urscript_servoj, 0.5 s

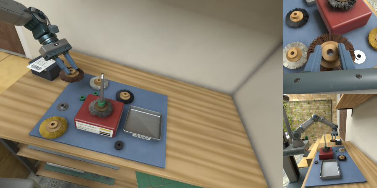R joints -27 52 -39 82 -14 77 -61, 576 -108 165, -36 -65 -66, -88 48 1, 31. Torso joints 503. Camera 51 -317 605, 70 -16 -70, -1 -98 22
servoj([-0.4717, 0.8995, -0.6806, 1.4272, -0.2488, 1.3355, -1.0654])
rq_move(183)
set_torso([0.503])

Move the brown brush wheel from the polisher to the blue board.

servoj([-0.3559, 1.1401, -0.6027, 1.2174, -0.1754, 1.3300, -0.9914])
rq_move(255)
